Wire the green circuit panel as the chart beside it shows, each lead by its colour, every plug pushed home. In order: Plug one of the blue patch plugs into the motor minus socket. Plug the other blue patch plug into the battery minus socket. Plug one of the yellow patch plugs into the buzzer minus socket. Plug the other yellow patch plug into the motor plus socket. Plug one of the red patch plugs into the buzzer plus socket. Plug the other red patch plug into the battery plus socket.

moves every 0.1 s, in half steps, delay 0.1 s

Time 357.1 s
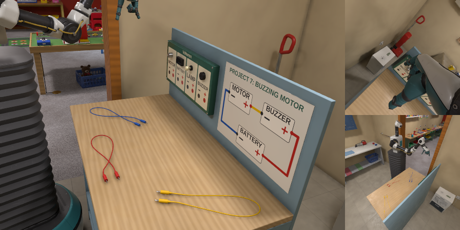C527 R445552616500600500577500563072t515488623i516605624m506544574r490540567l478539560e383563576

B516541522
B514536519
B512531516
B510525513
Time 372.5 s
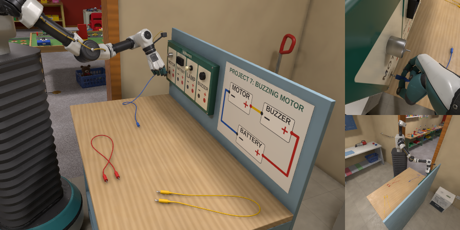C527 R493625619531585543537531412001t517535606i519556608m506545564r490543556l478541551e404586573

R505496502
hold
R503494501t501505498i501495497
Rt501506498i501494497m500500499
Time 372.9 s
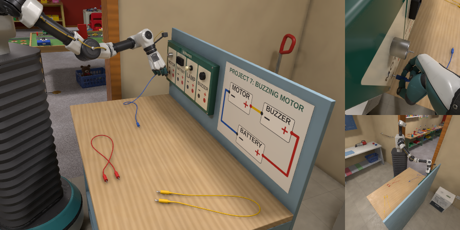C527 R494625619531585543537531412001t517535606i519556608m506545564r490543556l478541551e404585574

Rt501507497i501493496
Rt501508497i501492496
Rt502514493i502487492m500499501
R499496503501500497500t504521487i505480486
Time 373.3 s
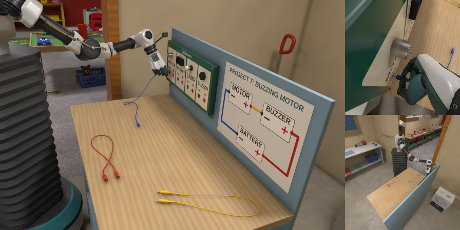C527 R494625619531585543537531412000t516536606i519556608m506545563r490543556l478541551e404585574

R499496503501502497500t504522486i504479484
R501494504501502496500i503478484m500500499
R501494504501504497500i505478484
R506494506501506497500m500501499
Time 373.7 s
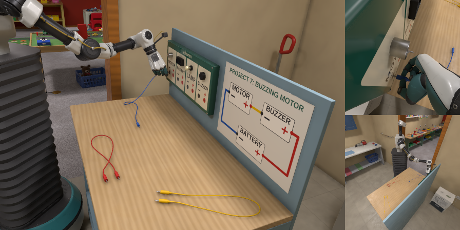C527 R495625619533584543536531412000t515536606i519557608m506545563r490543556l478541551e404585575

R509494508501508497500l500500499
R511494507499508498500
R511492507500508500500
R515492507502510499500
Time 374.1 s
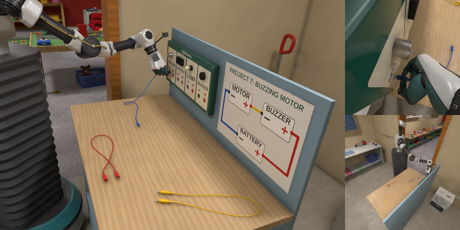C527 R496625620536584541531531410000t514537606i518557608m506545563r490543556l478541551e404582578

R518492509502510499500
R518492509501508497500
R513492506499508498500
R513492506499510498500
